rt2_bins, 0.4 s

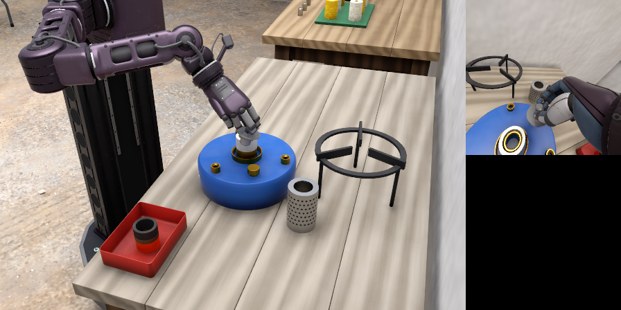R 592 -103 980, 8 39 -92, 97 -26 -2, 10, tips 13 28 104, 20 52 105, 6 51 105, -8 36 47, -18 35 43. Base. Camera 1173 -723 1474, -59 58 -55, 72 70 -3

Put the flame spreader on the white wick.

0 103 147 134 174 111 111 255 128 128 128 128 128 128 128 128 128 128 128 128 128 128 128 128 128 128
